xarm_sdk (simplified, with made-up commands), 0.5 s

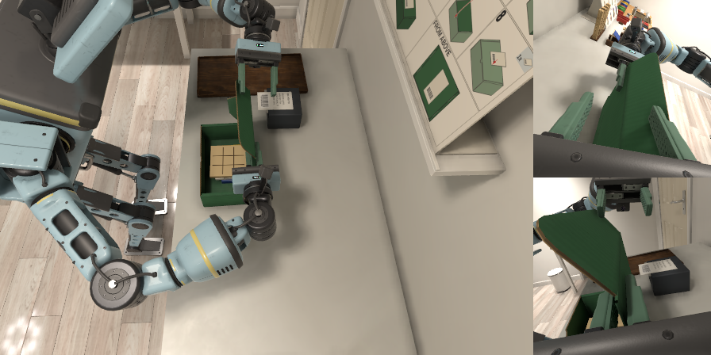R 566 -178 199, -5 100 -8, 100 5 1, 11. L 584 -54 276, -3 -91 -41, -98 -5 18, 69. Base. Camera 554 -652 898, 5 48 -87, 100 -5 3
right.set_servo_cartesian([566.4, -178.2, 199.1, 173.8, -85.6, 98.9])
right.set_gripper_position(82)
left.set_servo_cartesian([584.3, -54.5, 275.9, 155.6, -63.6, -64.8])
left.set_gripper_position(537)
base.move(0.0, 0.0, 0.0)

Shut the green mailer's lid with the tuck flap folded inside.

right.set_servo_cartesian([569.3, -178.4, 195.5, 184.7, -85.4, 87.3])
right.set_gripper_position(0)
left.set_servo_cartesian([566.9, -55.8, 224.1, 132.8, -55.7, -45.8])
left.set_gripper_position(540)
